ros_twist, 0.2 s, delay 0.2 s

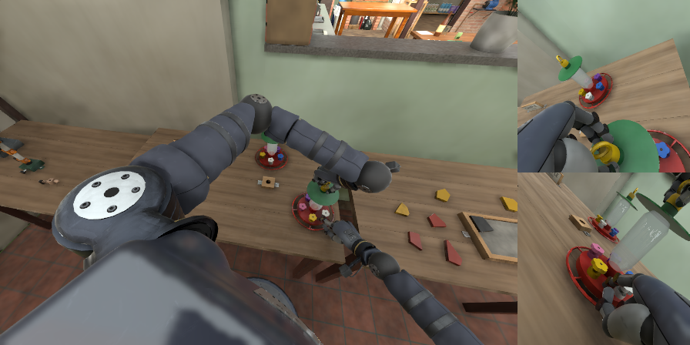R 470 -8 808, 14 27 -95, 46 83 31, 0, tips 33 78 94, 29 110 121, 5 40 64, -10 38 58, -22 37 54. L 513 93 998, 0 0 -100, -49 -87 0, 21, tips 15 -28 124, 23 -65 125, 6 -63 126, -9 -41 66, -21 -39 60. Base. Head 41 52. Camera 105 49 1506, 47 41 -79, 66 -75 0

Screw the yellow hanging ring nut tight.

right_twist: {linear: {x: 0.000, y: 0.000, z: 0.000}, angular: {x: 0.00, y: 0.00, z: 0.00}}
right_gripper: {position: 0.000}
right_thumb: {thumb_x: 0.000, thumb_y: 0.000, thumb_z: 0.000}
right_index: {index_x: 0.000, index_y: 0.000, index_z: 0.000}
right_middle: {middle_x: 0.000, middle_y: 0.000, middle_z: 0.000}
right_ring: {ring_x: 0.000, ring_y: 0.000, ring_z: 0.000}
right_little: {little_x: 0.000, little_y: 0.000, little_z: 0.000}
left_twist: {linear: {x: 0.002, y: 0.002, z: -0.004}, angular: {x: 0.00, y: -0.01, z: -0.67}}
left_gripper: {position: 0.016}
left_thumb: {thumb_x: 0.002, thumb_y: -0.027, thumb_z: -0.005}
left_index: {index_x: 0.001, index_y: 0.009, index_z: -0.001}
left_middle: {middle_x: -0.004, middle_y: 0.016, middle_z: -0.005}
left_ring: {ring_x: 0.000, ring_y: 0.000, ring_z: 0.000}
left_little: {little_x: 0.000, little_y: 0.000, little_z: 0.000}
cmd_vel: {linear: {x: 0.000, y: 0.000}, angular: {z: 0.00}}
head: {pan: 0.00, tilt: 0.00}
